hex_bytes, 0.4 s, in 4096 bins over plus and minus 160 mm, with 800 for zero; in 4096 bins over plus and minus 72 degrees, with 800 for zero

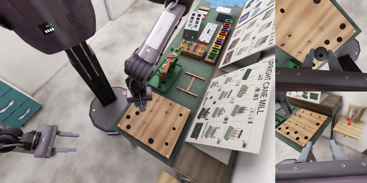R -305 542 93, 83 55 3, 4 0 -100, 44. L -38 606 282, 1 100 -1, -100 0 -9, 32. Base. Camera 766, -8 86 51, 100 9 0

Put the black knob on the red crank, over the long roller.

A544D6A8E87F8287BA99C38673A76E7FC80272ACDF800800800
